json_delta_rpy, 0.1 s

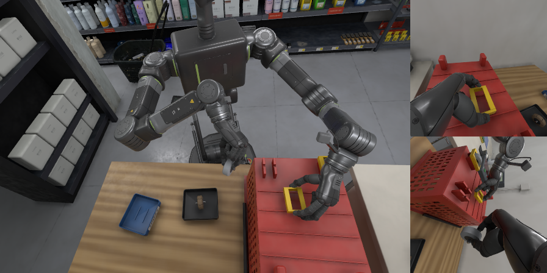R 506 -44 331, 49 -41 -77, 64 77 0, 6, tips 15 32 124, 16 61 125, 6 45 63, -10 42 56, -22 41 51. L 640 120 276, -13 -63 -77, -98 21 0, 65, tips 14 -8 125, 24 -88 125, 6 -88 126, -11 -43 56, -22 -42 51. Base. Camera 812 -104 908, -59 1 -80, 19 97 -13

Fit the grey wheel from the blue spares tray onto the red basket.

{"right": {"position": {"x": 1.8, "y": 23.6, "z": 3.0}, "rotation": {"roll": 0.0, "pitch": 0.3, "yaw": 4.2}, "grip": 0.00}, "left": {"grip": 0.53}}
